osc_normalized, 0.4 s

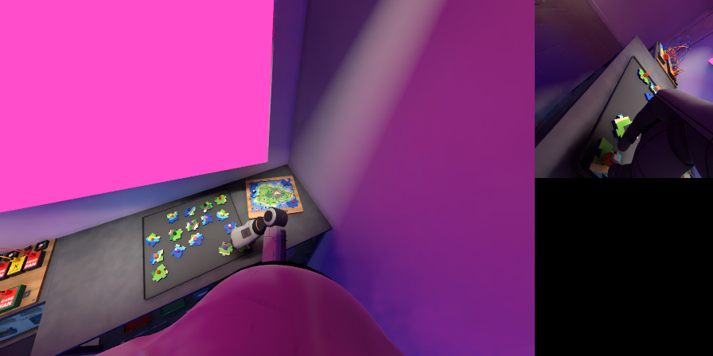R 396 168 47, 21 18 -96, -50 86 5, 9, tips 20 36 149, 21 76 150, 7 52 89, -14 48 80. Base. Head 9 50. Camera 106 12 868, 64 10 -76, 15 -99 0

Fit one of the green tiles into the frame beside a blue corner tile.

[0.000, 0.000, -0.059, 0.000, 0.000, 0.000, 1.00, 0.002, 0.035, 0.000, 0.004, -0.045, 0.001, 0.000, 0.000, 0.000, 0.000, 0.000, 0.000, 0.000, 0.000, 0.000, 0.000, 0.000]
